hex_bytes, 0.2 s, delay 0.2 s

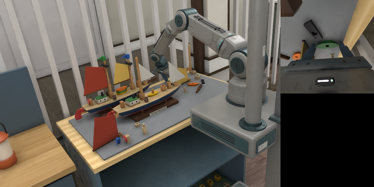R 107 676 1590, 32 91 25, -61 0 80, 74. Base. Camera 703, -6 42 91, 99 13 0

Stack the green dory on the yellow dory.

7DE8007328008008006AD800800800
